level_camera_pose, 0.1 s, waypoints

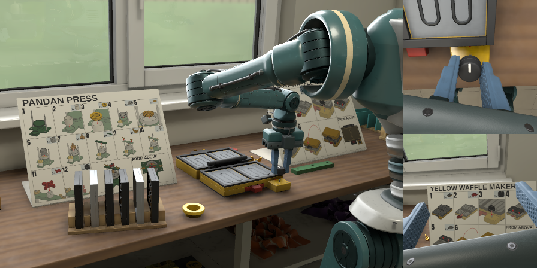R 581 170 1501, -64 7 77, 76 -13 64, 110. L 250 496 1330, 0 100 0, 96 0 28, 26. Base. Camera 563, 1 29 96, 100 -3 0
R645542625436507577576487564110 L563624582500600500596500528026 B500500500

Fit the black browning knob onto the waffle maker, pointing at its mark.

L563626582500600501596500528016
